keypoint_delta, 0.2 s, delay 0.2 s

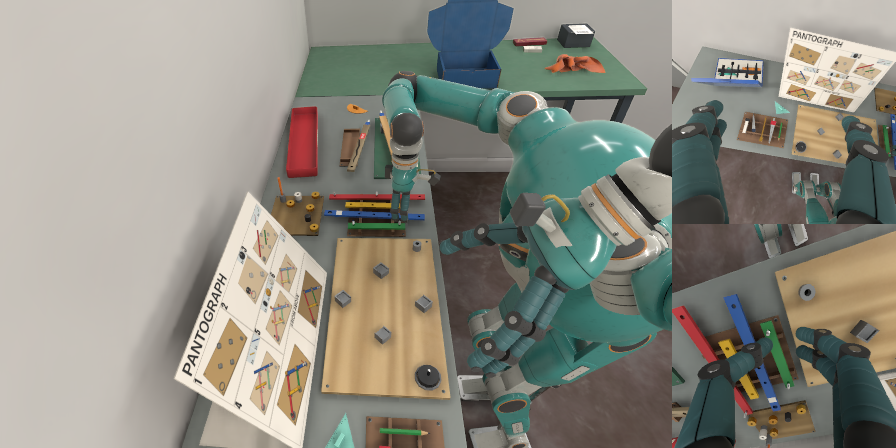R 126 711 803, 1 100 -1, -31 -1 -95, 25, tips 0 -21 146, 12 21 147, -12 21 147. L 120 375 278, -68 73 1, -5 -6 100, 126, tips 0 75 145, 12 -74 147, -12 -74 147. Base. Camera 809, -4 68 73, 100 6 0

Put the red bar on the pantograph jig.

R519504620491500508506500495t500500500i500500500m500500501 L500500500501500500501499500 B500500500
